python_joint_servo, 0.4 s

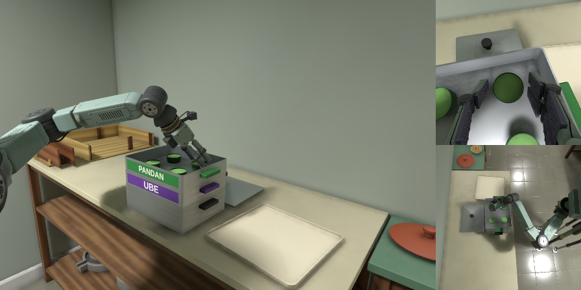R joints -62 97 72 114 106 79 -53, 804 33 186, 62 -1 -79, -2 -100 0, 64. Torso joints 619. Base. Camera 265 -701 485, 63 73 -27, 76 -64 2
arm.servo_j([-1.087, 1.691, 1.265, 1.990, 1.858, 1.387, -0.920])
arm.gripper.move(0.064)
torso.move(0.619)
base.move(0.000, 0.000, 0.000)

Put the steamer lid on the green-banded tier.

arm.servo_j([-0.985, 1.773, 1.230, 1.732, 1.779, 1.432, -0.827])
arm.gripper.move(0.056)
